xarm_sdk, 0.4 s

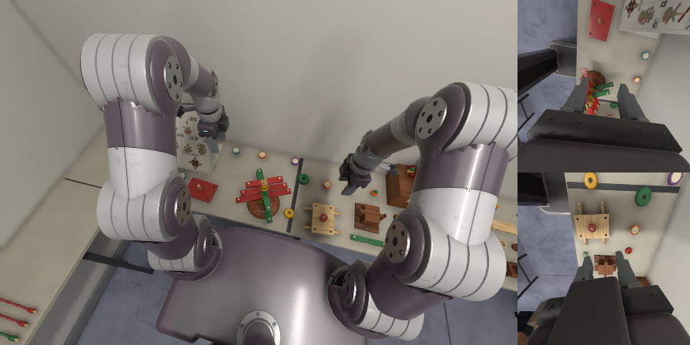R 399 -184 263, -1 1 -100, 97 23 0, 44. L 402 259 353, 0 0 -100, 100 0 0, 53. Base. Camera 8 16 914, 49 13 -86, 25 -97 0
right.set_servo_cartesian([399.3, -183.9, 262.9, -179.9, -0.7, 103.1])
right.set_gripper_position(394)
left.set_servo_cartesian([401.8, 258.6, 353.1, -180.0, 0.1, 90.1])
left.set_gripper_position(480)
base.move(0.0, 0.0, 0.0)

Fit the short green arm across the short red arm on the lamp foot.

right.set_servo_cartesian([400.6, -190.1, 261.9, -179.7, -0.2, 102.8])
left.set_servo_cartesian([401.6, 259.1, 353.0, -180.0, 0.0, 90.1])
base.move(0.0, -0.1, 0.0)
